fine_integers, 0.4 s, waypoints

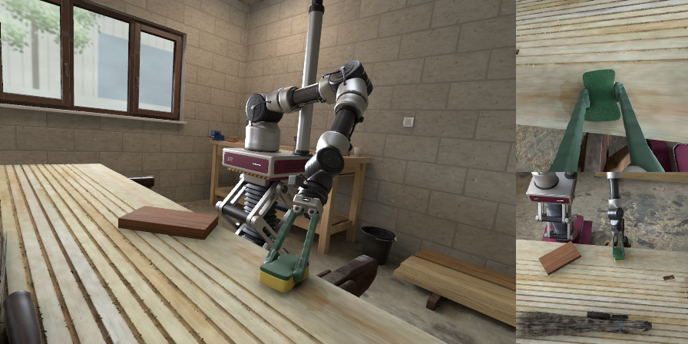R 459 525 774, 64 17 -75, 23 -97 -2, 48. Camera 872 852 1037, -69 -71 -14, -72 68 9
45876,52467,77359,-28326,-3238,-10656,4820

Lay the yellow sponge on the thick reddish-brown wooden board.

45598,51339,77123,-28424,-3222,-10685,4679
